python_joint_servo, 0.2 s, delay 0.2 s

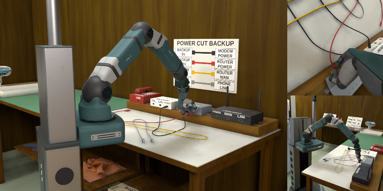R joints -26 44 85 29 -103, 652 246 60, 64 -34 -69, -29 72 -63, 1, tips 18 35 106, 18 56 108, 6 45 65. Torso joints 575. Base. Camera -275 -1181 453, 40 90 -17, 91 -41 -1
arm.servo_j([-0.451, 0.767, 1.492, 0.503, -1.806])
arm.gripper.move(0.001)
arm.move_thumb(0.018, 0.035, 0.106)
arm.move_index(0.018, 0.056, 0.108)
arm.move_middle(0.006, 0.045, 0.065)
torso.move(0.575)
base.move(0.000, 0.000, 0.000)

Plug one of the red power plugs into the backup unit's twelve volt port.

arm.servo_j([-0.451, 0.778, 1.474, 0.510, -1.806])
arm.gripper.move(0.000)
arm.move_thumb(0.018, 0.038, 0.105)
arm.move_index(0.019, 0.052, 0.106)
